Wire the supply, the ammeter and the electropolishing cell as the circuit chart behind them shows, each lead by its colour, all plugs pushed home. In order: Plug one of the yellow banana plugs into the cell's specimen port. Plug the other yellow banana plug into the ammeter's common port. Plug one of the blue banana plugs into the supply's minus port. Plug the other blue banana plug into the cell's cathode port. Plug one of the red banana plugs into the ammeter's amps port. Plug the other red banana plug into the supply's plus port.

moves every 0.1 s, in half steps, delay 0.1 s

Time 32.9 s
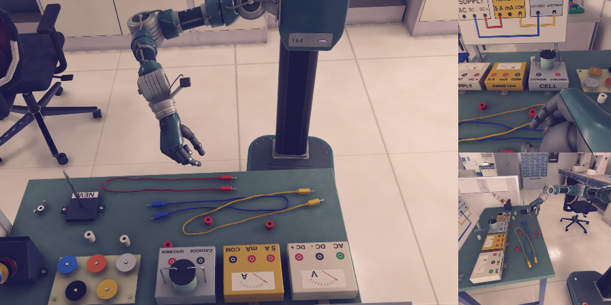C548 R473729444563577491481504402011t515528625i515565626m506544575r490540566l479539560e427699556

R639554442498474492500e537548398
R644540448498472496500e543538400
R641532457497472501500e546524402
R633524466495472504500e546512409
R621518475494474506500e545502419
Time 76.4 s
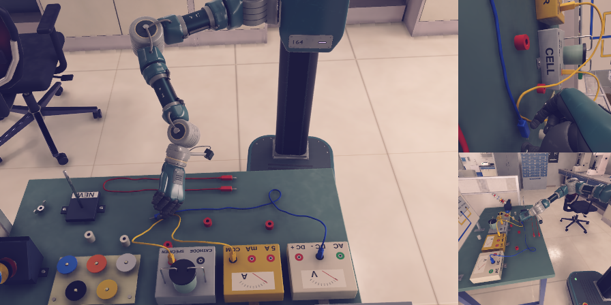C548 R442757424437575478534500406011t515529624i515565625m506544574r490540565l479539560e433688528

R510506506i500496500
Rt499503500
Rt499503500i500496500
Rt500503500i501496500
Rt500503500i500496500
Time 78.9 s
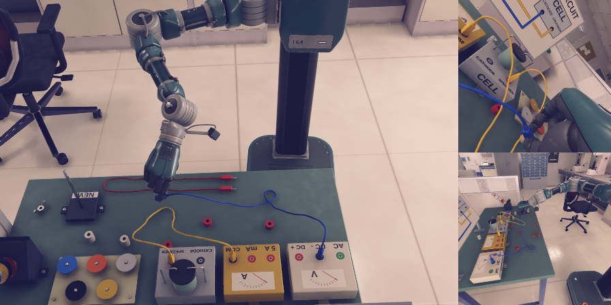C548 R447734421469591473492470405001t514536624i516557625m507545562r490543556l478542551e431685533

R518458483484520472500
R520462482483520471500
R521464480483522471500
R525468478484522472500e509496477
R527472475484520472500e511498474
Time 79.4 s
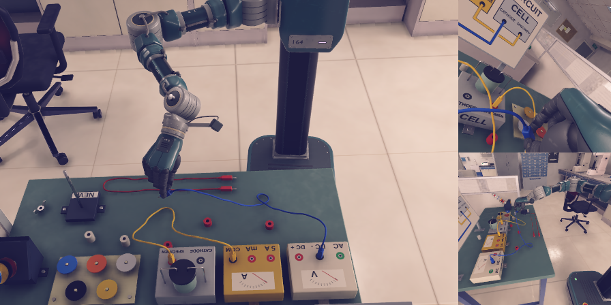C548 R452724416488593464466462414001t514536624i516557625m507545562r490543556l478542551e432685531

R529478471484520472500e512502472
R529484471484520472500e513508471
R530490469484520472500e514508469
R532500470483522471500e514510469
R530510469483522471500
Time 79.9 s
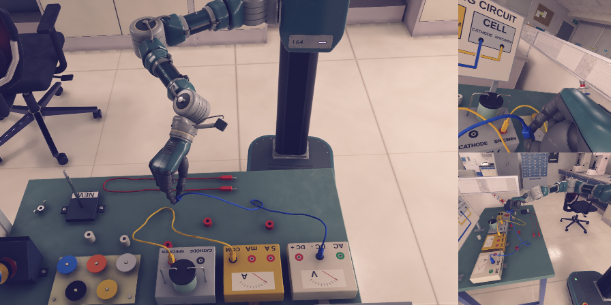C548 R459720407504588453441464427000t514536624i516557625m507545562r490543556l478542551e435685524

R529518471484520472500
R526524473484520472500
R522530476484520472500
R520536479483522471500
R516540482483522471500
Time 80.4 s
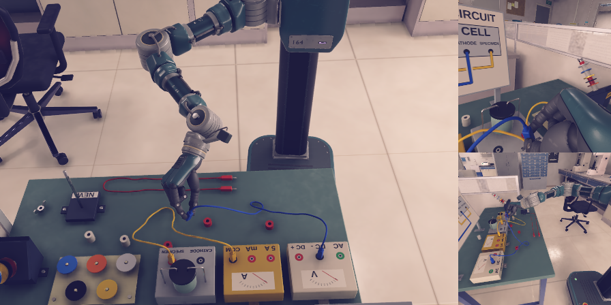C548 R466726399515579440421473445000t514536624i516557625m507545562r490543556l478542551e440690517

R514544485485520474500
R510544487489516477500
R508536491490512482500
R506526494493508489500
R504512498496504495500t504516495i502485494
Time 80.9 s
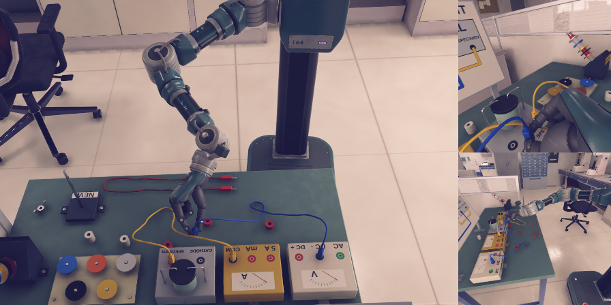C548 R469736395521568429410486460000t514536624i516557625m507545562r490543556l478542551e443699513

hold
Rt503515495
hold
hold
R504502493501502498500
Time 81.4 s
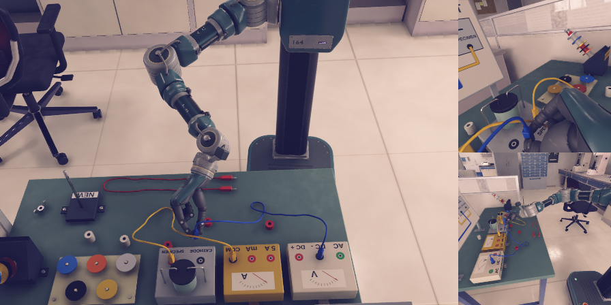C548 R469737395521567428409487461001t514536624i516557625m507545562r490543556l478542551e444701513

R506504483500504496500e516496477
R510510469501506491500
R513510459501508491500
R511514462502508492500
R509512470500506496500
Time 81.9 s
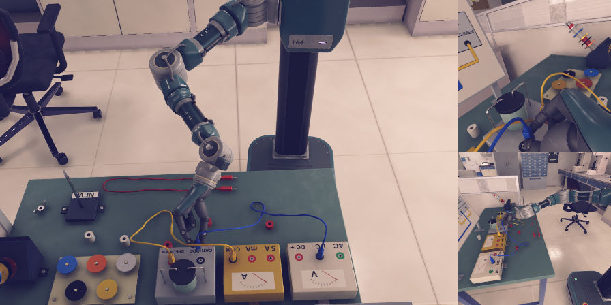C548 R471739387521566428407492465001t514536624i516557625m507545562r490543556l478542551e449701507

R506508483
R505502491
R504498498
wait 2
R501500503
hold
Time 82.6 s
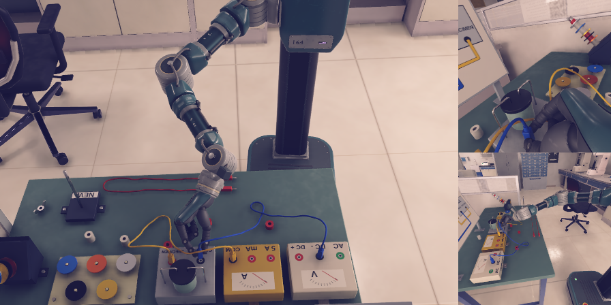C548 R471741384521566428406494467001t514536624i516557625m507545562r490543556l478542551e453703503

R501504503
R503506502
R503510502
R503508502
R501506503
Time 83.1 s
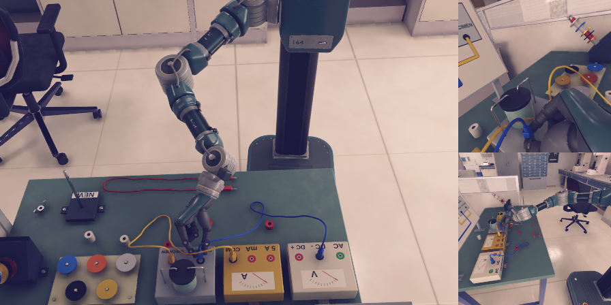C548 R472743384521566428406494467001t514536624i516557625m507545562r490543556l478542551e453703503

hold
R502504501
hold
hold
hold
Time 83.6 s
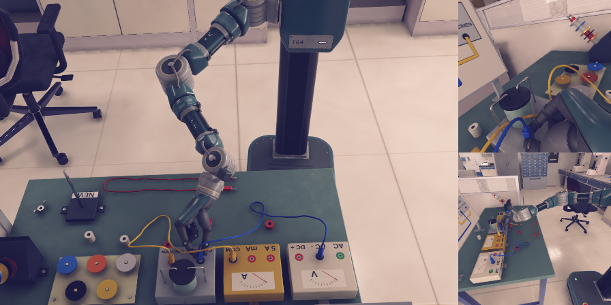C548 R471743384521566428406493467001t514536624i516557625m507545562r490543556l478542551e453704503

R503510502t503520492i504481492m500500501l500500501
R503514502t505531485i506470484r500500501
R503518502t506538480i506464478
R501520503i502464478
R503524502r500501499
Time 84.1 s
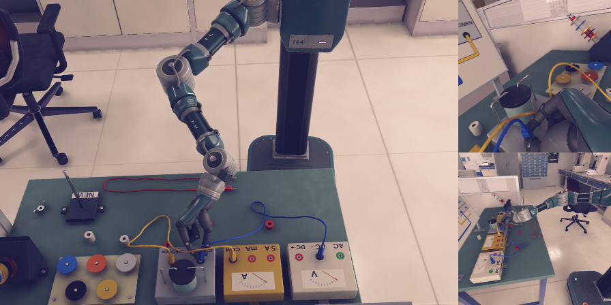C548 R472744384521565427406493467000t513537623i518557625m507545563r490543557l478542551e454704503

R503526502t507537480
R503532502i507463478l501500499
R503534502
R503534502
hold
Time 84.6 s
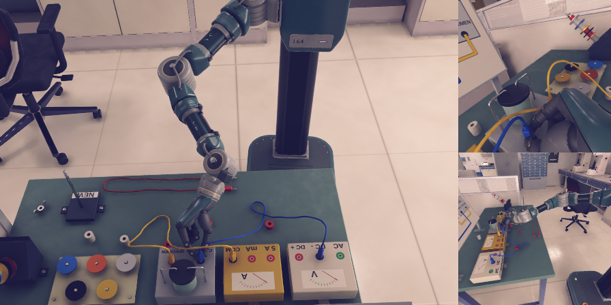C548 R472746384521565427406493467000t515538623i517558625m507545563r490543556l478542551e454706503

hold
hold
R503514502
R503506502t504535482e500490496
R503502502t503526488i505471485m500500502r500499502l500499501e499492497
R503500502t501507497i501491496m500500504r500497506l501498505
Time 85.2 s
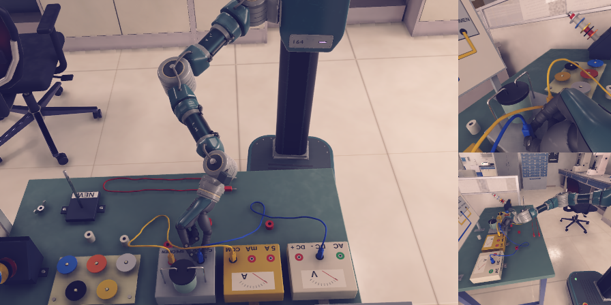C548 R472746384521565427406493467000t515538623i516558625m507545563r490543556l478542551e454705503

Rt500492501i499506500m500499506r500498509l501498508
R502500504t500490501i499508500m500498508r500499507
R502498508t500490501i499508500r500500504
R499492513t500495500i499505500l500500502
R496482526t500499500i500501500m499500502r500499501
